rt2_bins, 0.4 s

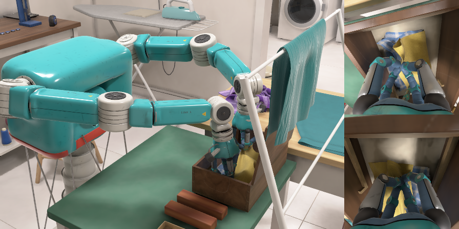R 617 13 35, 18 0 -98, -68 72 -13, 0, tips 0 -2 115, 9 0 120, 0 4 127, -6 0 128. L 609 146 68, 1 1 -100, 85 53 2, 1, tips 0 5 118, 11 0 116, 0 -9 120, -6 0 120. Base. Camera 1025 -934 737, -48 76 -44, 85 53 -1

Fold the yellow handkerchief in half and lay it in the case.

0 128 128 128 128 128 128 255 128 128 128 128 128 128 128 128 128 128 128 128 142 130 116 127 124 110 255 128 128 128 128 128 128 128 128 128 128 128 128 128 128 128
